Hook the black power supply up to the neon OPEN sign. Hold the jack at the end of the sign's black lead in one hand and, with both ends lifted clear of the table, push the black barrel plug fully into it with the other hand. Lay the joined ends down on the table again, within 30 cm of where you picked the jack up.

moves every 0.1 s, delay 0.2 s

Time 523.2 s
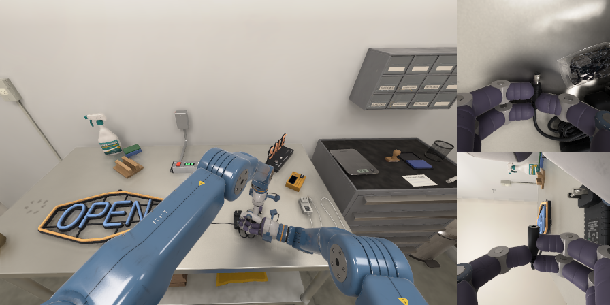C537 R509659352408504539507599508002t500490628i512510630m488507630e557589279 L530680373499600495465495406001t500510629i512492629m488494629e494570319

hold
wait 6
L493497488498502501500
L493486490498505501500
L494477492499509500500t500483488i500515492m500513492
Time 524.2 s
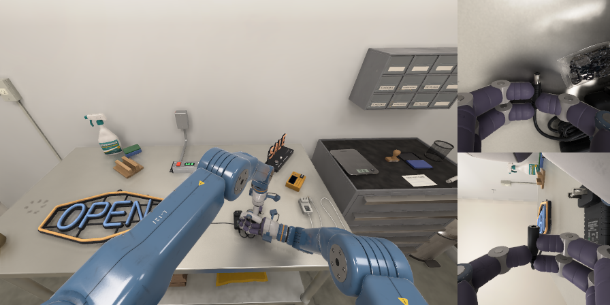C537 R509659352408504539507599508002t500490628i512510630m488507630e556589279 L530680373499600495465495406001t500510629i512492630m488494630e494570319

L492475491500513499500
L492481491500516498500
L493488493500517498500
L494491495500518499500
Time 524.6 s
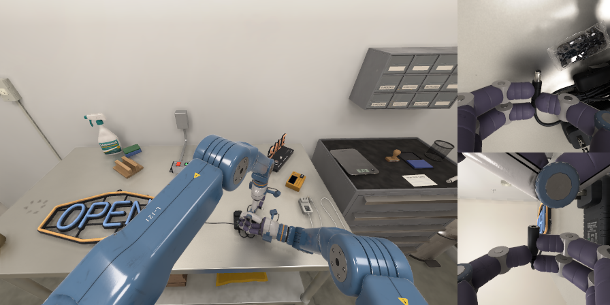C537 R509659352408504539507599508002t500490628i512510630m488507630e556589279 L529670373500600497451497413000t500510629i512492630m488494630e493561317

L494492496500518499500
L494491496501517498500
L494491495501517498500
L495490496501517498500
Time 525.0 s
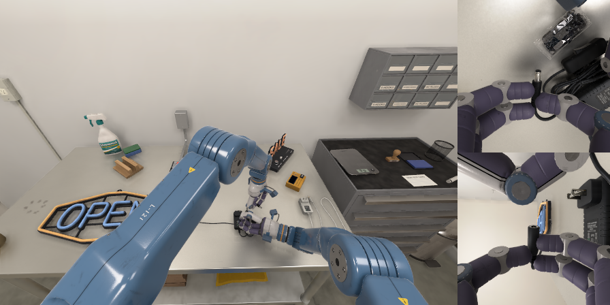C537 R509659352408504539507599508002t500490628i512510630m488507630e556589279 L528666373502600497430499428000t500510629i512492630m488494630e492556316

L495490497501518498500
L496490498501518498500
L496491498501517498500
L495492498501517498500
